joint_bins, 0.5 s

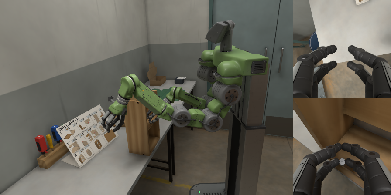R joints -29 -51 85 91 14 -87 127, 503 -14 253, 76 22 -62, 27 -96 0, 0, tips 19 -7 146, 18 6 146, -18 13 147, -18 -13 147. L joints 10 29 66 42 52 -137 90, 678 304 377, 50 8 -86, -56 -73 -39, 21, tips 19 19 147, 18 -18 147, -18 -19 147, -18 19 147. Torso joints 666. Base. Camera 410 1186 862, 7 -93 -35, -100 -5 -8

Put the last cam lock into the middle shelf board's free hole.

144 153 123 100 136 140 111 0 128 128 128 128 128 128 128 128 128 128 128 128 128 128 129 128 128 128 128 43 128 128 128 128 128 128 128 128 128 128 128 128 128 128 128 128
